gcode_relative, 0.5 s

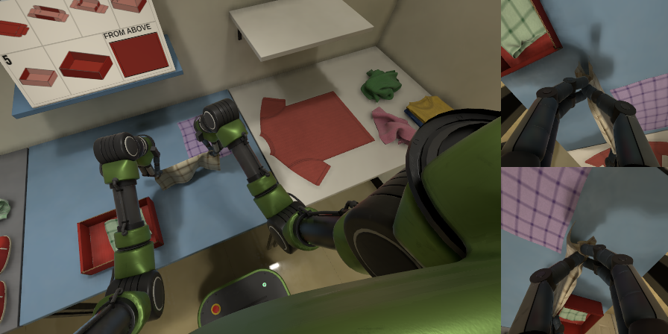R 585 -105 140, 0 0 -100, -87 -48 0, 0, tips 0 -9 145, 12 3 146, -12 2 146. L 584 96 140, -1 1 -100, 88 -48 -1, 0, tips 0 5 144, 12 -3 146, -12 -2 146. Base. Camera 94 -32 842, 46 -20 -86, -41 -91 0

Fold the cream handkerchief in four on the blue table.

T1 G91 G1 X-0.4 Y-0.2 Z0.2 A0.0 B0.0 C0.0 S0.3
T2 G91 G1 X-0.4 Y-0.2 Z0.3 A-0.1 B0.1 C0.0 S0.0
M100 (base) 0.3 0.6 0.0
